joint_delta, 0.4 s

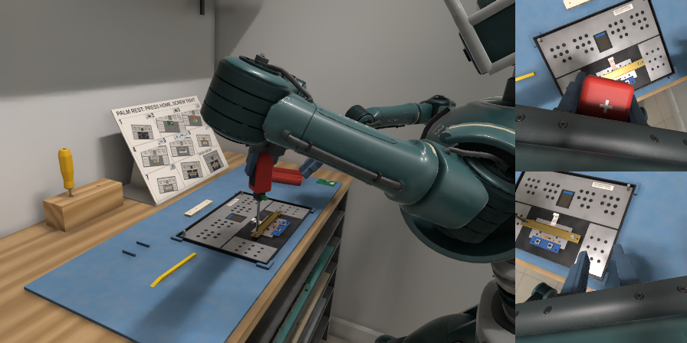R joints 91 62 -93 125 -110 51 -151, 473 -151 124, 50 42 -75, 64 -77 0, 34. L joints 116 37 -103 113 90 -68 52, 475 83 190, 40 -19 -90, -43 -90 0, 42. Torso joints 314. Base. Camera 31 737 458, 53 -78 -33, -81 -58 5

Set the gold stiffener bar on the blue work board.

R500475499502468525587500 L500500500500501498501490
